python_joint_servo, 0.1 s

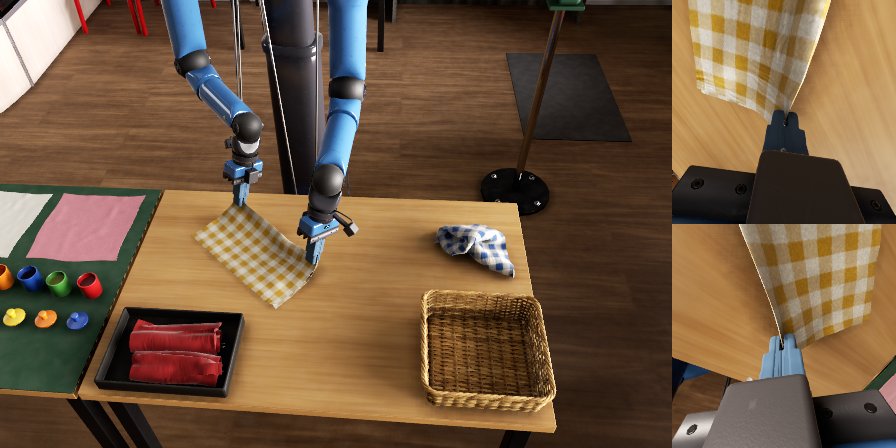R joints -47 -12 102 -17 -88 -10, 325 -46 52, 25 -16 -96, 80 -52 30, 3. L joints 4 0 91 10 -76 -128, 488 204 52, 25 -16 -95, -80 52 -30, 2. Torso joints 779. Base. Camera 1403 510 1156, -67 -18 -72, -22 97 -3
right.servo_j([-0.825, -0.205, 1.782, -0.297, -1.528, -0.168])
right.gripper.move(0.003)
left.servo_j([0.067, -0.008, 1.585, 0.179, -1.332, -2.231])
left.gripper.move(0.002)
torso.move(0.779)
base.move(0.000, 0.000, 0.000)

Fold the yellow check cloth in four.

right.servo_j([-0.887, -0.209, 1.735, -0.296, -1.496, -0.094])
right.gripper.move(0.005)
left.servo_j([0.098, -0.042, 1.572, 0.187, -1.291, -2.273])
left.gripper.move(0.001)
